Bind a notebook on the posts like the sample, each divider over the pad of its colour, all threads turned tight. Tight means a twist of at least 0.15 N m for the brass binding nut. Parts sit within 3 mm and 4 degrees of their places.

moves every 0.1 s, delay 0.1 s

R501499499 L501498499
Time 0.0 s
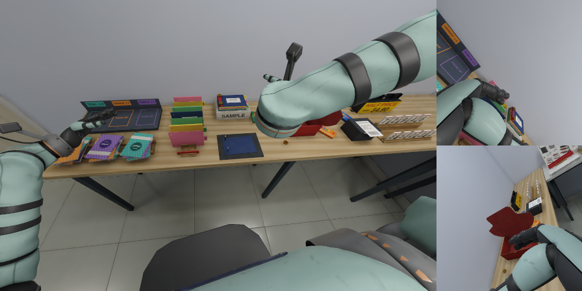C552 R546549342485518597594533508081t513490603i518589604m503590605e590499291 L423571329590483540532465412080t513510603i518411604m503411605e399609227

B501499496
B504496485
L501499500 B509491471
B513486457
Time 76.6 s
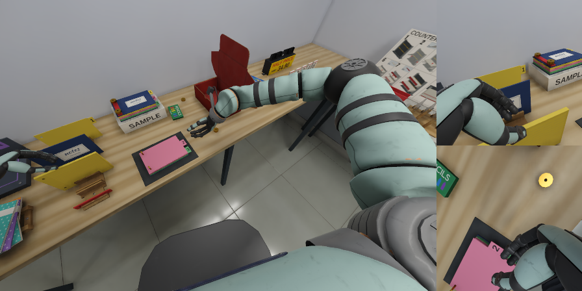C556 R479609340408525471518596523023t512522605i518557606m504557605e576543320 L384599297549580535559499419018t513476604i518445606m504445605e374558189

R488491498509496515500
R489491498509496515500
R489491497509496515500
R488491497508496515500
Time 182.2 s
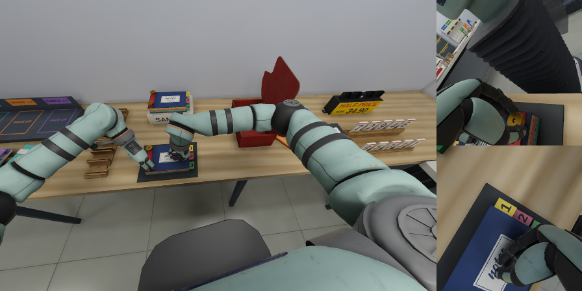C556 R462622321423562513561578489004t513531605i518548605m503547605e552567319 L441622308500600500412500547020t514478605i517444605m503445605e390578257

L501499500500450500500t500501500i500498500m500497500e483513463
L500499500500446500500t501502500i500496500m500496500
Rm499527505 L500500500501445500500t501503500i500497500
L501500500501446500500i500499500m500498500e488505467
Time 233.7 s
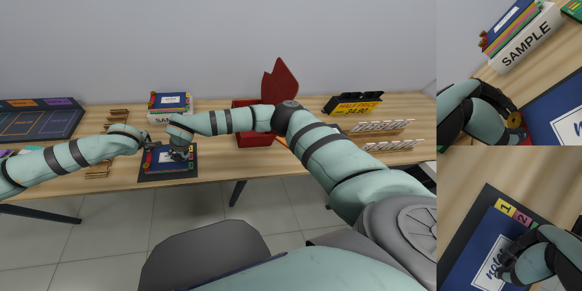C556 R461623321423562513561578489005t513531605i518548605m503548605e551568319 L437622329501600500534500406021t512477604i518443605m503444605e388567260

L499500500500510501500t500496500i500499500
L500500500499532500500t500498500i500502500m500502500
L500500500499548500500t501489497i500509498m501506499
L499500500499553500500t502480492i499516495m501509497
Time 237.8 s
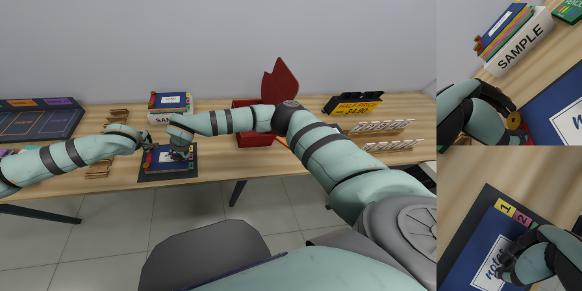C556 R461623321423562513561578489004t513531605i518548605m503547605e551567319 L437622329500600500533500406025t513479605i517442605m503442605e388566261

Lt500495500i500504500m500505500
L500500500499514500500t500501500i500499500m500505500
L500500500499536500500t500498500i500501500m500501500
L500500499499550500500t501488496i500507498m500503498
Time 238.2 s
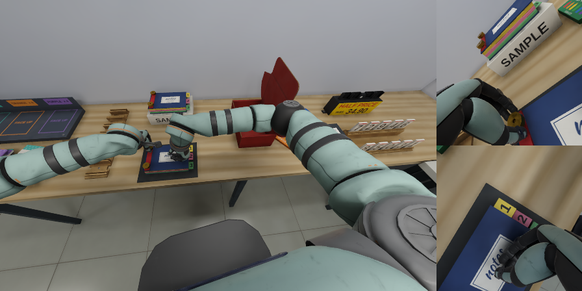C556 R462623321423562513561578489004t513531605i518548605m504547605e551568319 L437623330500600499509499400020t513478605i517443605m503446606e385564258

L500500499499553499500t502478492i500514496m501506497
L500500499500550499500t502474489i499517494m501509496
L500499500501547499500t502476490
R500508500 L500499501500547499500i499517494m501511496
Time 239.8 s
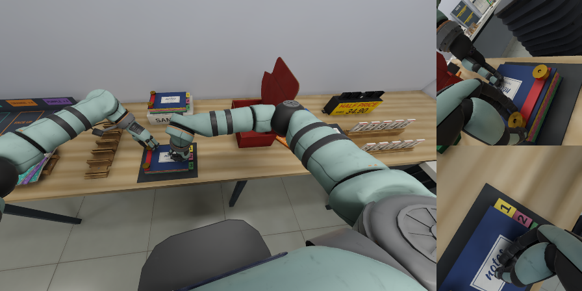C556 R462623321423562513561578489004t513531605i518548605m503546604e552567319 L437623329499600500401499510022t513479605i518443605m503444605e391564265

Rm499528506 L500500500500445500500t500503500i500497500e473486472
Rm499529506 L500500500500446501500
L500500499500450500500t499501500
L501499499501454499500e494491493
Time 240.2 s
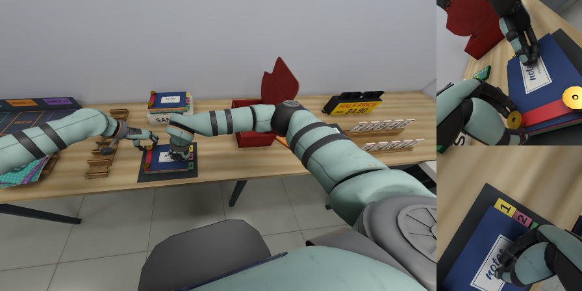C556 R462623321423562513561578489004t513531605i518548605m503547605e552567319 L437623329499600499431498427029t514481605i518440605m503440605e382556257

L502499499500453500500e498513494
L501499501500449500500
L499499502501445500500
L499498502501445501500t500498500m500501500
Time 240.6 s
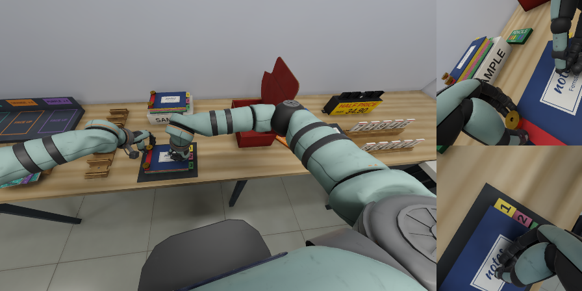C556 R462622321423562513561578489004t513531605i518548605m504547605e552567319 L437623329501600498501498400029t513482605i518440605m503440605e384562257

L500498502501462501500t500494500i500504500m500505500
L500499501501485501500
Lt500495500i500504500m500505500
Lt499500500i500505500m500505500
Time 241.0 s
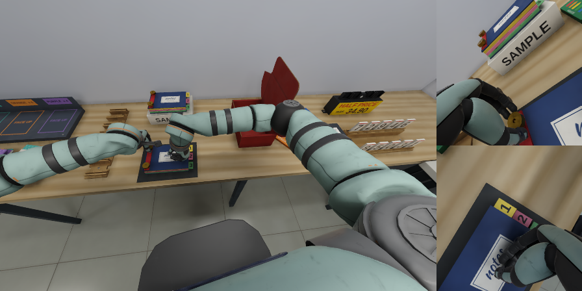C556 R461622321423562513561578489004t513531605i518548605m503547605e551567319 L437622329501600500534500406021t513477605i518443605m503444605e387565261

L500499500500516501500t500499500i499501500m500501500
L500500500499538501500t501489496i499507498m500503498
L500500499499551500500t502478492i499512496m500506497
L500500499499555499500t502474490i499516494m500509496e489477491
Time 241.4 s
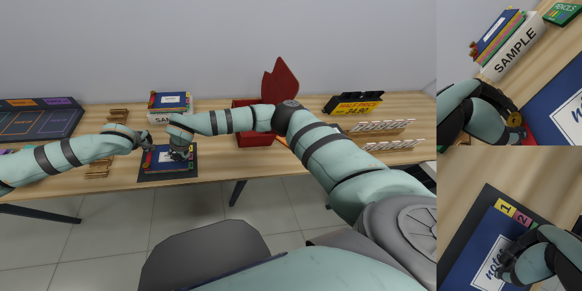C556 R462622321423562513561578489004t513531605i518548605m503547605e552567319 L437623329499600499497499400018t514476604i518444605m503445605e383561256

L500499500500552499500t501477491
L500499501500546499500i499517494m501510496
L499499501500545499500
L500498501500549499500t501477491m501509497
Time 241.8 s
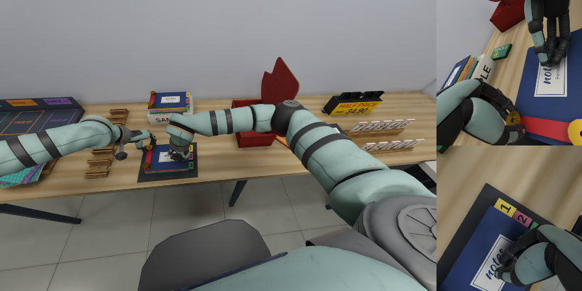C556 R462623321423562513561578489004t513531605i518548605m503547605e552567319 L437623329499600499429498429016t514474604i517445605m503446605e383557257

L501498501500553499500
L501499501500555499500
L501498500500555499500
L501498500500555500500
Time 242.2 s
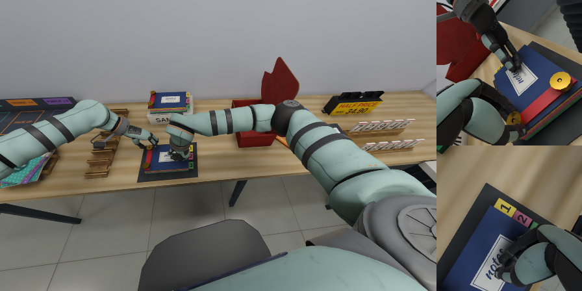C556 R462622321423562513561578489004t513531605i518548605m504547605e552567319 L437623329500600500400500502016t514475604i517445605m503447605e393564268

L502498500500548500500
L502498500499527500500
L501498500499509501500t499476490m501507497
L501498499
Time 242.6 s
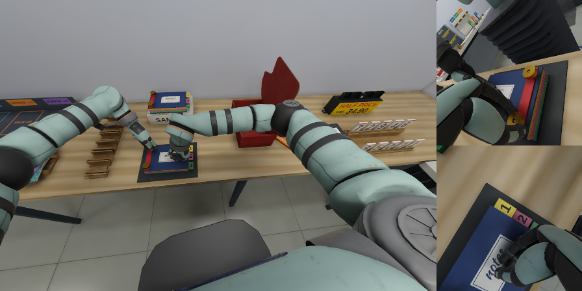C556 R462622321423562513561578489004t513531605i518548605m503547605e552567319 L437623329501600500416501554016t515475604i517446605m503447605e403564276

hold
Lt499483495i500510497m501505498
Lt500496499i500502499m500501499
L501499500500492501500t501500500i500499500m500499500
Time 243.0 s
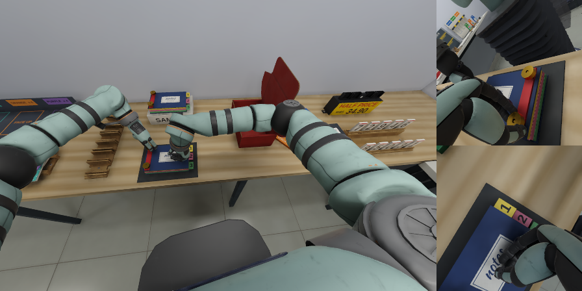C556 R462622321423562513561578489004t513531605i518548605m503547605e552567319 L437623329500600500416500554017t514476604i517446605m503447605e404564276

L501499500500472501500t501501500i500498500m500498500e479499484
L501499500500454500500t500501500i500498500m500498500
L500500499500447500500t501501499i500497500m500497500
L499500499500446500500t500503499i500496500m500495500
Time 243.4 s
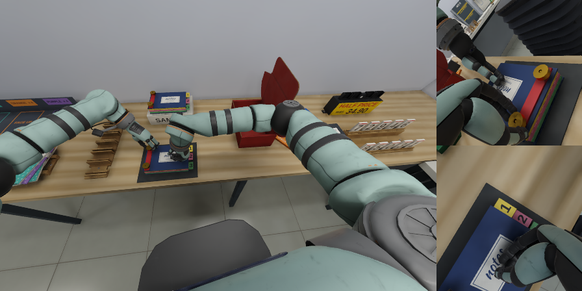C556 R462623321423562513561578489004t513531605i518548605m503547605e552567319 L437623329499600500400499508022t514479605i517443605m503445605e391564265

L499500500500446500500i500498500e474484473
L500500500500447500500t499502500i501499500
L501499500501451500500t499501500
Rm499528504 L502499500501455499500m501499500e494492493
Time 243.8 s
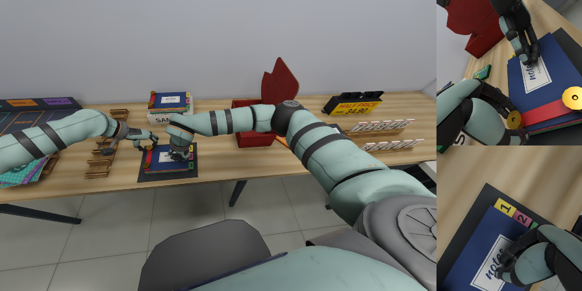C556 R462623321423562513561578489004t513531605i518548605m504547605e552568319 L437623329498600499426498433028t514482604i517441605m503441605e383555257

L502499500500455499500t499500500e498512494
L500499501500451500500
L499498502501447501500i500499500
Rm499529505 L499498502501445501500
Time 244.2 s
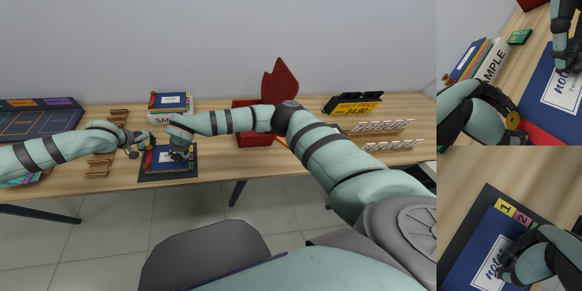C556 R462623321423562513561578489004t513531605i518548605m504547605e552568319 L437623329500600499499499400029t513482604i518440605m504440605e384561258

L500498501501460501500t500496500i500504500m500505500
L500499501501483501500i500504500
L500500500500496501500t500496500
Lt500497500i500504500m500505500
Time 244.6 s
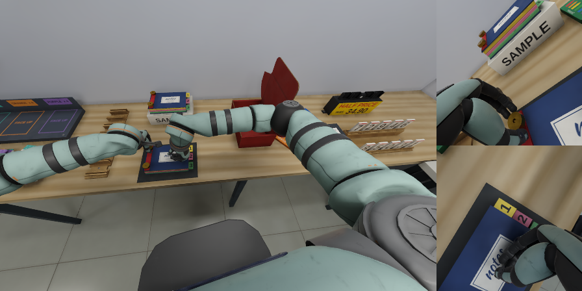C556 R461623321423562513561578489004t513531605i518548605m503547605e551568319 L437623330500600500534500406023t513479604i518443605m504444605e388564262

L500500500499514500500t500497500i500499500m500502500
L500500500499536500500t500499500m500499500
Rm499530505 L500500499500550500500t500491498i500506499m500502499
L500500499500555499500t501482494i499513496m500506497e488478490
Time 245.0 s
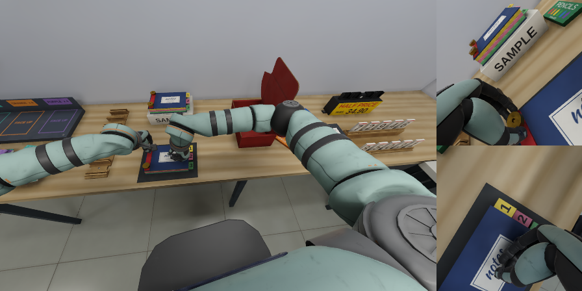C556 R461623321423562513561578489004t513531605i518548605m504547605e551568319 L437623329499600499500499400021t513477604i518442605m504444605e383561256

L500499500500552499500t502476491i499518494m500509496
L500499501500547499500t502479491m501510496
L500499502500545499500t502478492m501510497
L500498502500548499500
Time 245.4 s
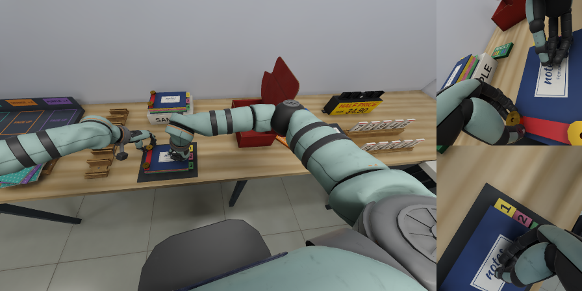C556 R462622321423562513561578489004t513531605i518548605m503547605e552567319 L437623329499600499430498428016t514474604i518445605m503446604e383555257

L501498501500553499500t501478491
L501498500500555499500
Rm498530506 L501498500500555499500
L502498500499555500500
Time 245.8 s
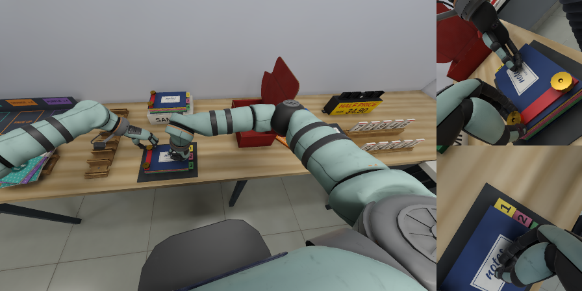C556 R462622321423562513562578489004t513531605i518548605m503547605e552567319 L437623329500600500400500499016t515475604i518445605m503446605e393563267

L502498500499549500500
R500507500 L501498500500530500500
Rm499530504 L501498499t499477491
Rm499529504
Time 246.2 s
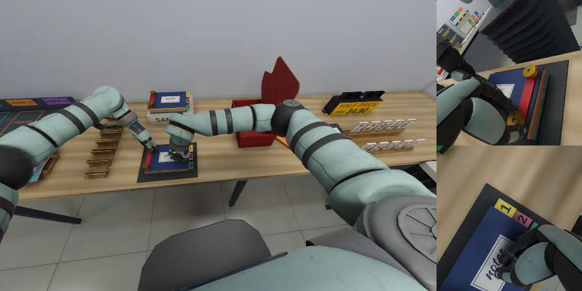C556 R462622321423562513561578489005t513531605i518548605m503548607e551567319 L437623329501600500416500554016t516475604i518445605m503447605e403564276

Lt498479492i500513496m501506497
R500507500m500528504 Lt498484495i500510497m500505498
Lt500495499i500503499m500502499
Rm500528503 L501499499499495500500t501501500i499499500m499500500
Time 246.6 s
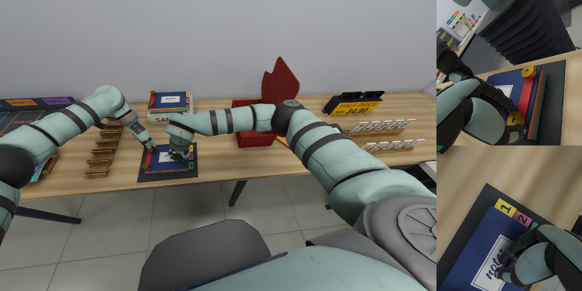C556 R462622321423562513561578489005t513531605i518548605m503548607e552567319 L437623329500600500416500554017t514476604i519446605m503447605e403564276

L501499500499475501500t501501500i499498500m500499500e483498487
L501499500500457501500t501501500i499498500m500498500
Rm499528504 L500499499500450500500t501501500i500497500m501497500
L500499499500448500500t501502499i500497500m500496500
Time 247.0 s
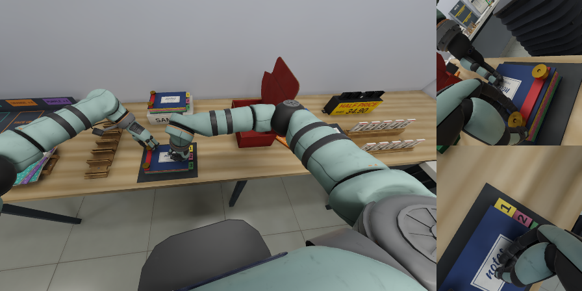C556 R462622321423562513561578489005t513531605i518548605m504548605e552567319 L437623329499600499400499502022t515479604i517443605m503445605e392563266

L500499500500447500500i500499500e473485472
Rm499527504 L500500501501448500500t499502500m500497500
L500500500501452500500i500499500
L501499499500456499500t498501500
